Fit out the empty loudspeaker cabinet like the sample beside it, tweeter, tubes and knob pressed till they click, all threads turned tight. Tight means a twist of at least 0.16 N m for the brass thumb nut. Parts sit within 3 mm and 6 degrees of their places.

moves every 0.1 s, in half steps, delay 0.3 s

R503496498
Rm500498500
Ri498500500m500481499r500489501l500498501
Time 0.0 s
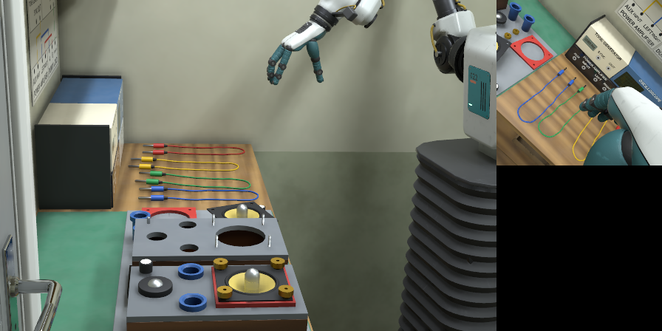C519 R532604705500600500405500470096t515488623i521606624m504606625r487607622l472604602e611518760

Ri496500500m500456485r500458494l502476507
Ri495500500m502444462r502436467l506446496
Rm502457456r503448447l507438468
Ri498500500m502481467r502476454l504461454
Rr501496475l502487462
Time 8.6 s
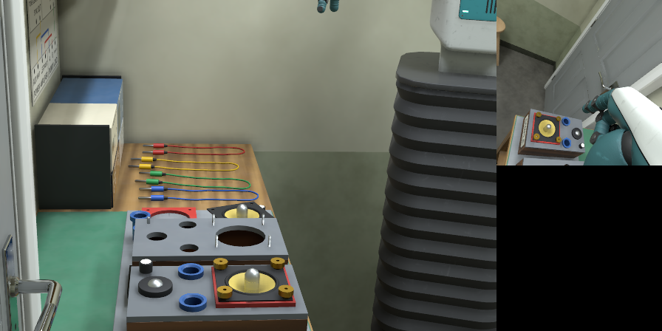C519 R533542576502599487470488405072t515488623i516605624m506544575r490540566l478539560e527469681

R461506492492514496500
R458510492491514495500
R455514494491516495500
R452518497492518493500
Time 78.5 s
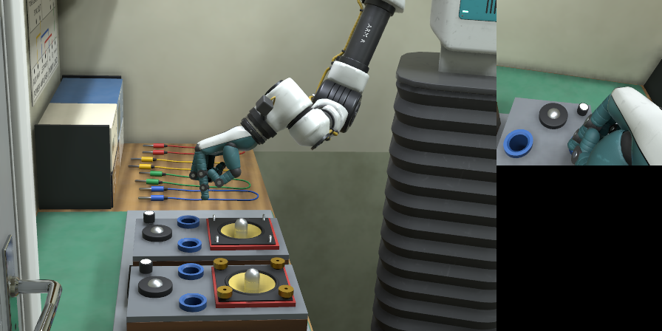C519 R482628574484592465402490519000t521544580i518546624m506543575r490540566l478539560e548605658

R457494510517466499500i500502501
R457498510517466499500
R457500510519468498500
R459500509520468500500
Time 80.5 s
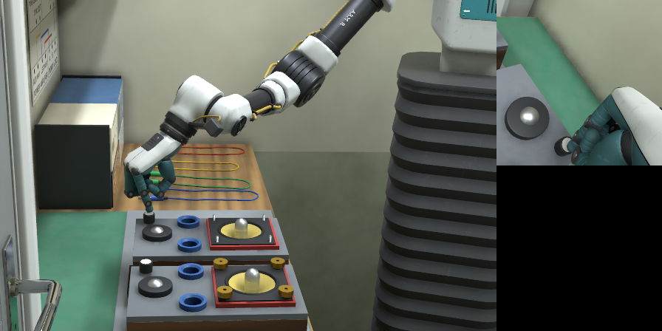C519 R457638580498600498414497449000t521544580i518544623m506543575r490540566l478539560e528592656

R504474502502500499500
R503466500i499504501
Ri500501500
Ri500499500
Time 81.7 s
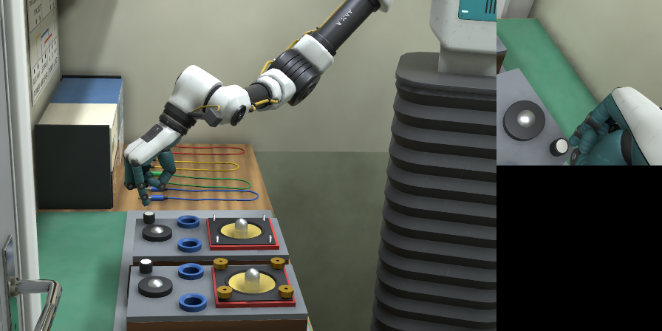C519 R457634580500600500414500450000t521544590i517558627m506543581r490540566l478539560e527591658

Rt499480498m502527502
Rt499492498m501510499
hold
Rt500504501i501500500m500496500
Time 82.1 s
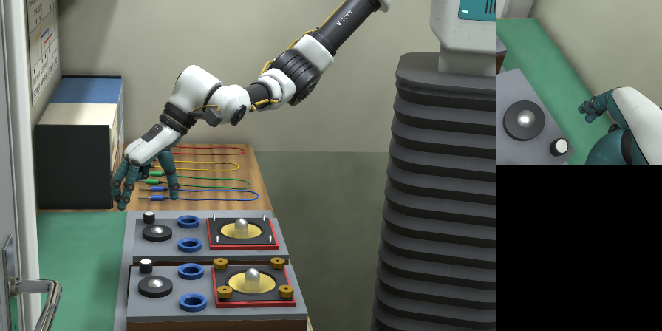C519 R457634580500600500414500450095t515492624i522602626m506602626r490540566l478539560e527591658

Rt500518501i501491499m500487500
hold
R503498500t500513500i500493499m500488500
Rt500513500i500490499m500488500
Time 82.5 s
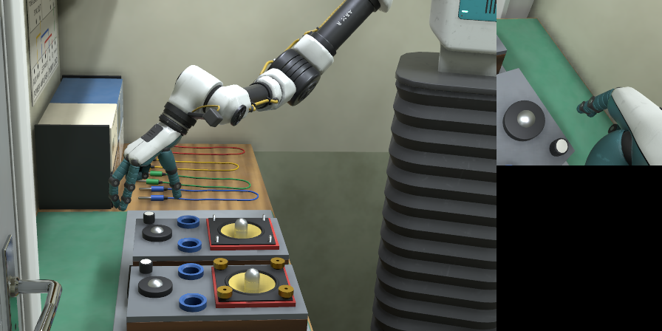C519 R457634580500600500414500450090t515494624i524599627m506601625r490540566l478539560e527591658

R503496500t500515500i500487500m500488500
Rt500515500i500488500m500488500
Rt500511500i500488500m500488500
Rt500503500i500488500m500488500
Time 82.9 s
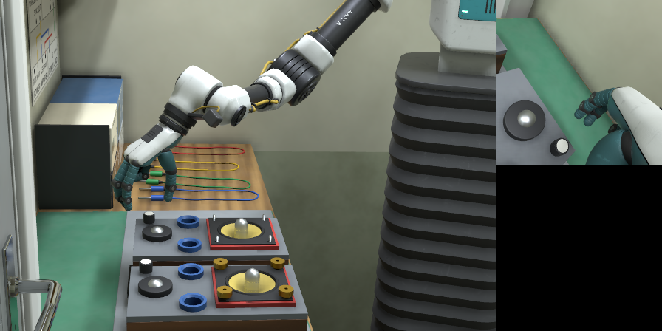C519 R457634580500600500414500450061t515511624i524587625m506587625r490540566l478539560e527591658

Rt500501500i500495500m500495500
Rt500502500i500495500m500495500
Rt500503500i500499500m500499500l501501499
Rt500501500i500498500m500498500
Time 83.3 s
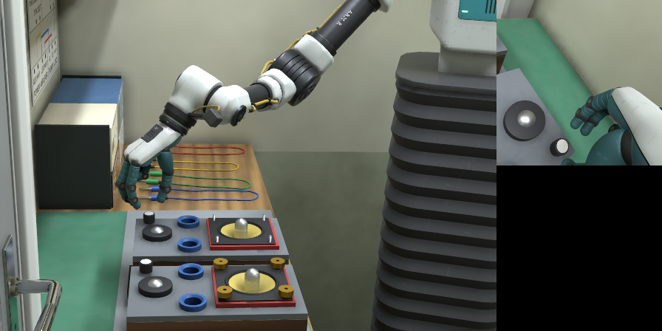C519 R457634580500600500414500450034t515523624i524572625m506572625r490540566l478539560e527591658

Rt500504499i500497499m500497499
Rt500501500i500499500m500499500
Rt501507499i500497500m500497500r500500499
R503498500t500499501i500501501m500501501r500500501
hold
Rr500500501l500500501
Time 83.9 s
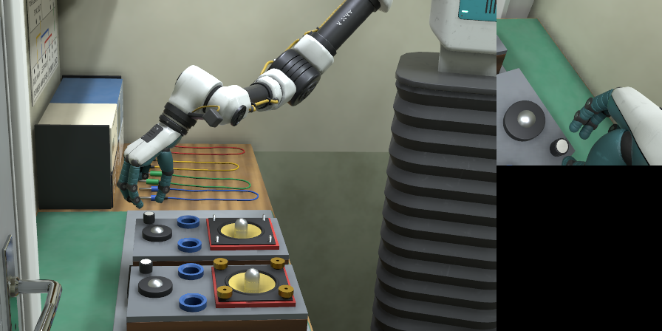C519 R457634580500600500414500450027t515526624i524568625m506568625r490540566l479539559e527591658

R503498500t500498500
R504498499
hold
R502496499
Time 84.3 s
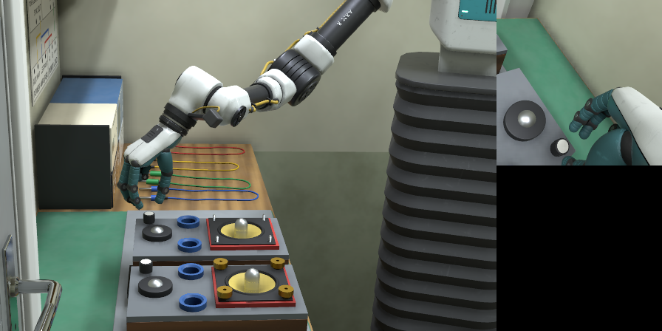C519 R457634580500600500414500450028t515525625i524569626m506569626r490540566l479539560e527592657

hold
R503498500
R503498500
hold
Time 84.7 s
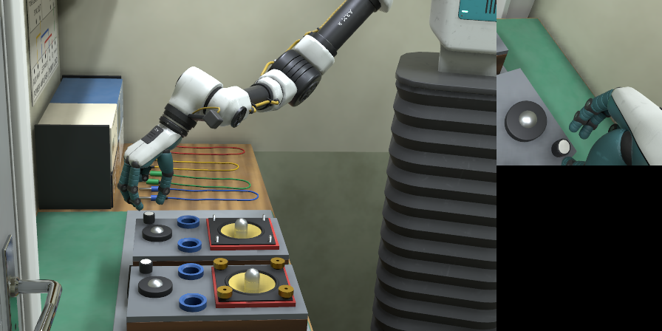C519 R457635580500600500414500450029t515525624i524569626m506569626r490540567l479539560e527592657

hold
R503498500
hold
hold
R502496499
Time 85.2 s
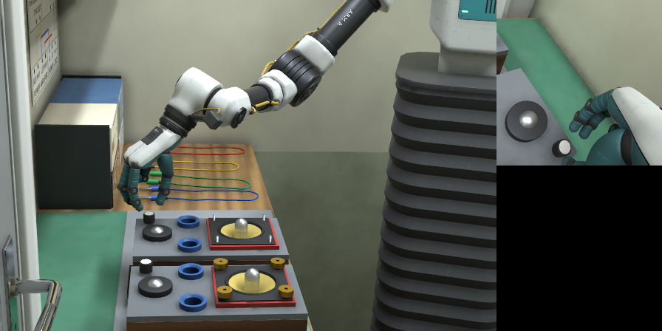C519 R457635580500600500414500450029t515525624i524569626m506569626r490540567l479539560e527592657

hold
R503498500
R503498500
R503498500
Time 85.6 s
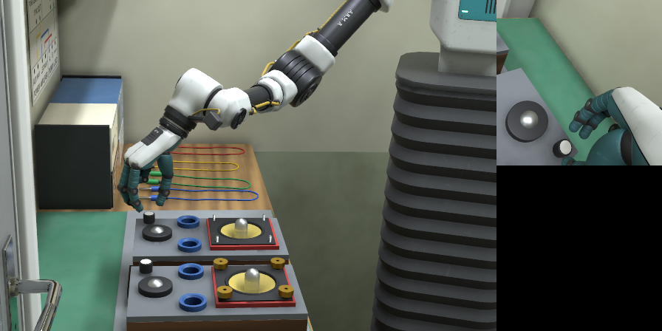C519 R457635579500600500414500450029t515525624i524569626m506569626r490540567l479539560e528592656

hold
R503498500
hold
R503498500
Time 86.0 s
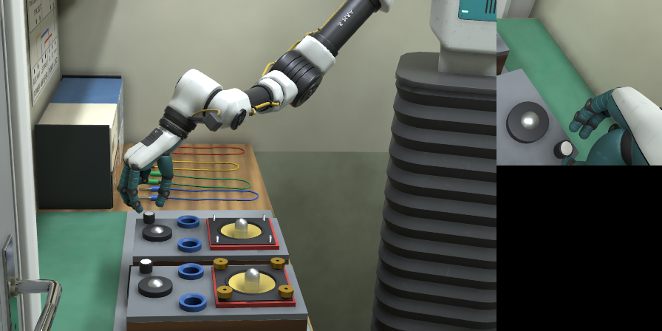C519 R457636579500600500414500450029t515525624i524569626m506569626r490540567l479539560e528592656

R503498500
R503506500
R503516500
R503520500
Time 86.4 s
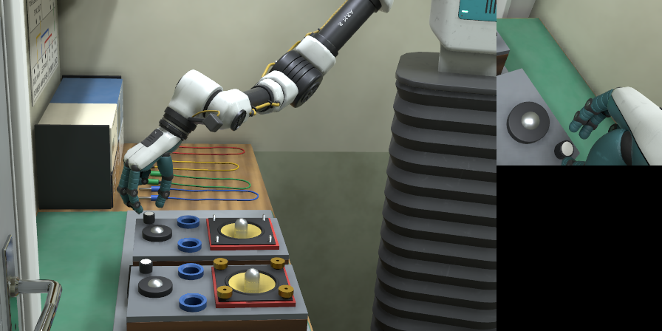C519 R457636579500600500414500450029t515525624i524569626m506569626r490540567l479539560e528592656

R503516500
R504508502
hold
hold
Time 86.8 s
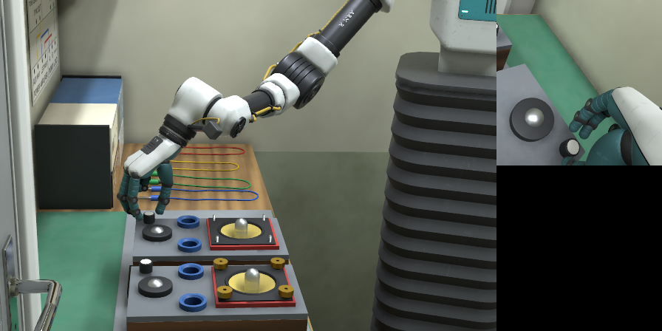C519 R457640579500600500414500450029t515525624i524569626m506569626r490540567l479539560e529592655

hold
Rt500510500i500489500m500490500
Rt500504499i500497499m500498499r500500499l500500499
Rt500502500i500496500m500497500
Rt500501499i500498499m500499499
